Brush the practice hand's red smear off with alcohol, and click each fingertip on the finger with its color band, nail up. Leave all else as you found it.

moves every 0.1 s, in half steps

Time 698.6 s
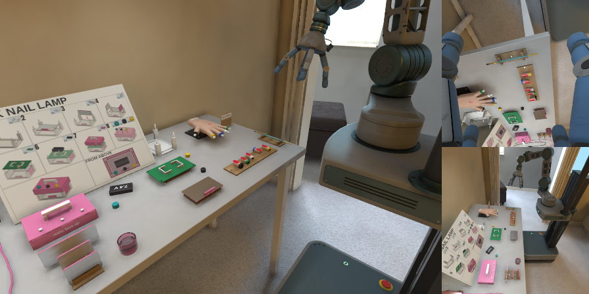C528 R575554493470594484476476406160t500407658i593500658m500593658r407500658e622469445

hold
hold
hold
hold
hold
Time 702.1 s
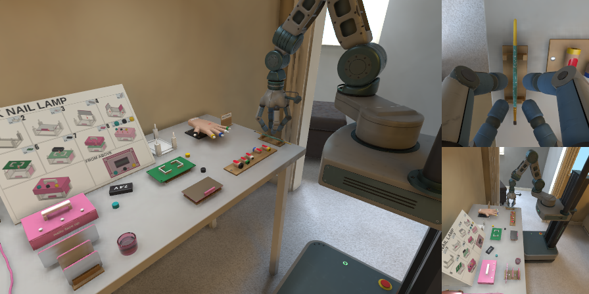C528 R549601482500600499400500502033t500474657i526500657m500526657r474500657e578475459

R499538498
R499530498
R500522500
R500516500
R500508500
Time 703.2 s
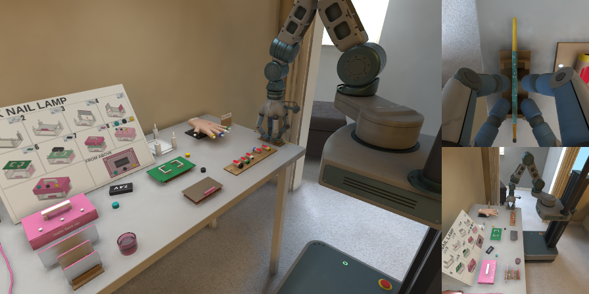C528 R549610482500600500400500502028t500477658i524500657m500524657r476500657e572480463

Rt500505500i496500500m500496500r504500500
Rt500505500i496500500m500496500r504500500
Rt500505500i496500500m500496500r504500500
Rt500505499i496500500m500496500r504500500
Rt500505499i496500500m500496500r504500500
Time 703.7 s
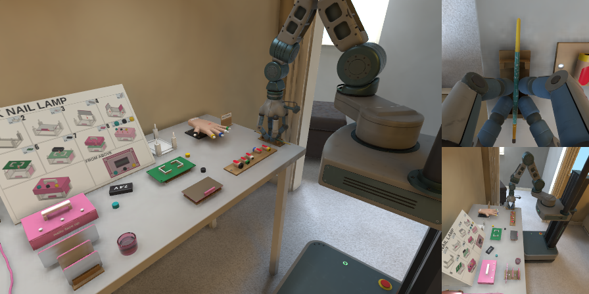C528 R549610482500600499400500502015t500484657i518500657m500518657r482500657e572480463

Rt500501500i501500500m500496500r504500500
Rt500499500i501500500m500501500r504500500
Rt500503498i494500497m500495497r504500497
Rt500510495i485500493m500487493r512500493
Rt500514492i478500488m500479488r520500488
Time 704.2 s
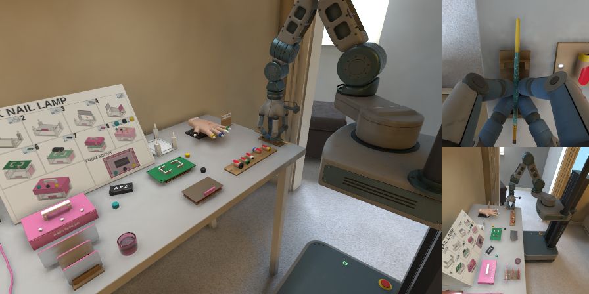C528 R549610482500600499400500502011t500486657i516500657m500516657r485500656e572480463

Rt500514492i479500488m500479488r520500488
Rt500513493
hold
hold
R500488500
R500474500
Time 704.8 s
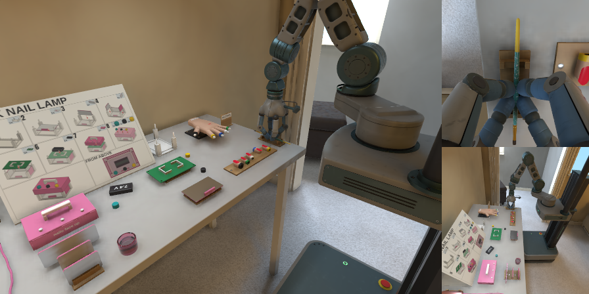C528 R549610482500600499400500502008t500487656i515500656m500515656r486500656e573479463

R499458498
R498446497500502500500
R488434486499506503500
R477428470498512504500
R459426451495518506500
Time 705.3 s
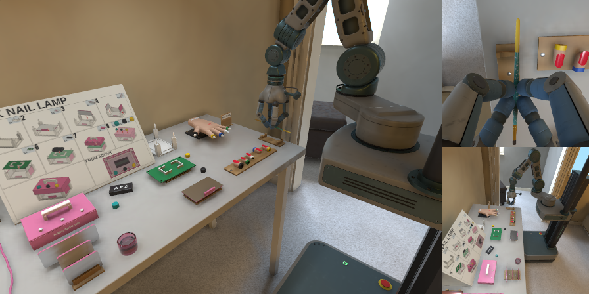C528 R547595479498600499400498507008t500487656i515500656m500515656r486500656e583472453

R444428437492524510500
R434438422491530511500e529488458
R427450412487534514500
R421464407485538513500
R416478403485538513500e486498483
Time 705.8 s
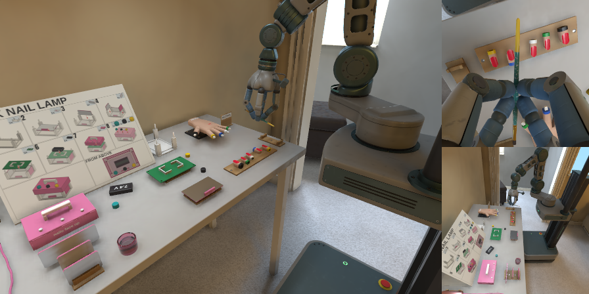C528 R529579458487599493407490535008t500487656i515500656m500515656r486500656e588468442

R413488399483538514500e478502493
R416492400480540514500e470502492
R415492398480540514500m499480489r518500490e461502486
R412494398479538512500
R415492398479538512500m499480489
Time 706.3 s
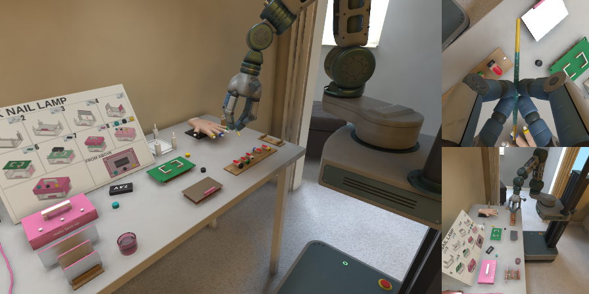C528 R506577431472595485426489567008t500487656i515500656m500515656r486500656e579469438

R413492399476538512500i480500488m499480488
R413492399476536512500m499480488
R415494398475536510500m499480488
R413494399475536510500m499480488
R413494399472536509500m498480488
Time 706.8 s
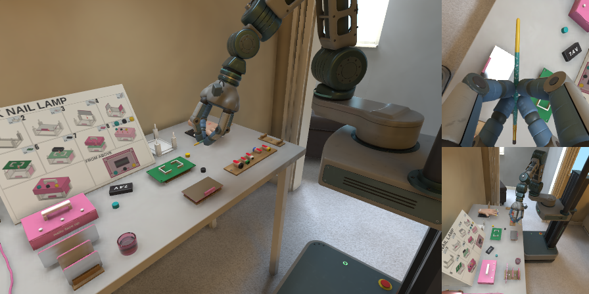C528 R486575407460589478450499587008t500487656i515500656m500515656r486500656e564470429

R413492399472536509500m498480488
R414492401471534508500m498480488
R413494402471534508500m498480488
R412494401470532509500m498480488
R412494401469532507500m498480488
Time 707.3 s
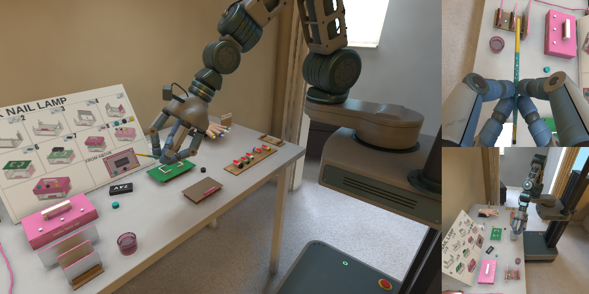C528 R460573377445578470481523596008t500487656i515500656m500515656r486500656e546474415

R414494401467530506500m498480488
R416496403467530506500m498480488
R419500408467528506500m498480488
R430512424475522505500m498480488
R445526445481516504500m498480488
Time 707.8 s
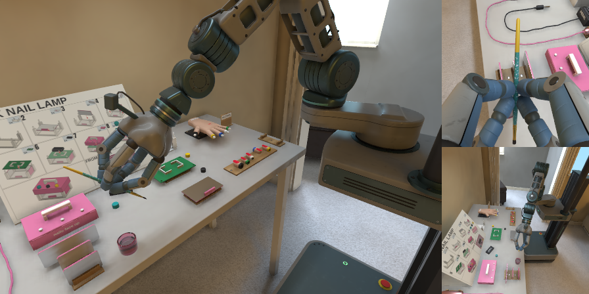C528 R439572352435567465503549587008t500487656i515500656m500515656r486500656e531481399

R466540468488510504500m498480488
R480550485492506503500m498480488
R491546497t499512493m498480488
R496534501t499512493m497480488
R499516503t499512493m497480488
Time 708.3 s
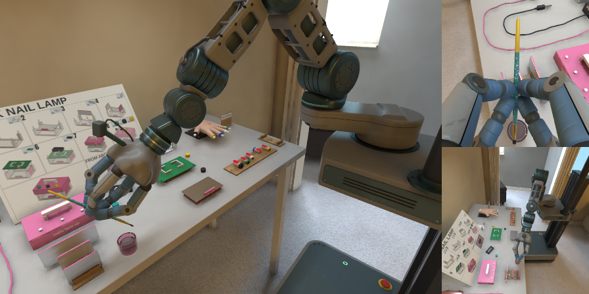C528 R434583347432564464507555583008t500487656i515500656m500515656r486500656e523489393

R499506503m497480488r517500490
Rm497480488
Rm497480488
Rm497480488
Rm497480488
Rt499512494m497480488
Rt499512494m497480488
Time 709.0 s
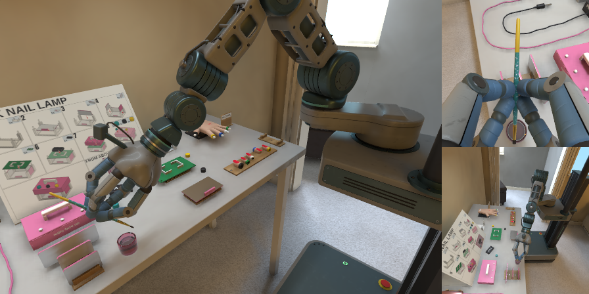C528 R434584347432564464507554584008t500487656i515500656m500515656r486500656e522489393

Rt499512493m497480488
R501498502t499513493m497480488
Rt499513493m497480488
Rt499512493m497480488
R496504498t499512493m497480488
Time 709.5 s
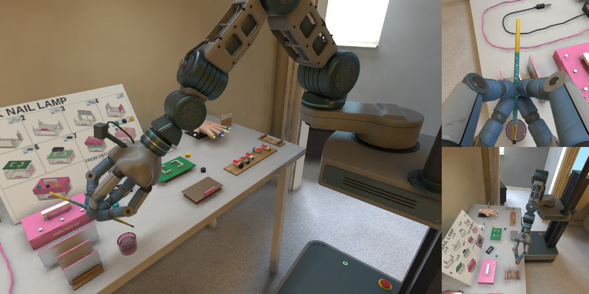C528 R434583347432564464507554584008t500487656i515500656m500515656r486500656e522489393

R491512497t499512493m497480488
R485522496t499512493m497480488
R482528495t499512494m497480488
R485530496t499512494m497480488
R492530496t499512494m496480488
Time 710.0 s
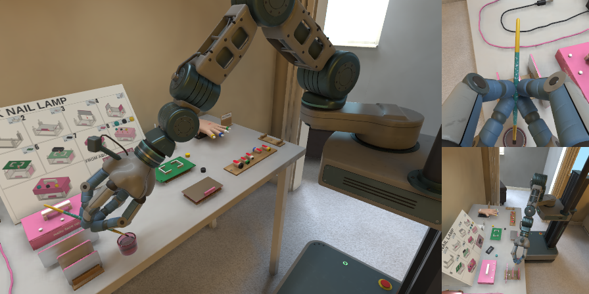C528 R430590346432564464507554584008t500487656i515500656m500515656r486500656e518494391

R497528499t499513493m496480488
R500524500t499513493m496480488
R500518500t499513493m496480488
R500510500t499512493m496480488
R500504500t499512493m496480488
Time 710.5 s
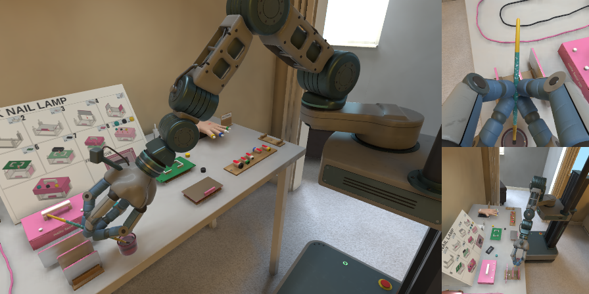C528 R430595346432564464507554584008t500487656i515500656m500515656r486500656e515497390

Rt499513493m496480487
Rt499512493m496480487
Rt499512493m496480488r518500490
Rt499512493m496480488
Rt499512493m496480488
Rt499512493m496480488
R500494500t499512493m496480488
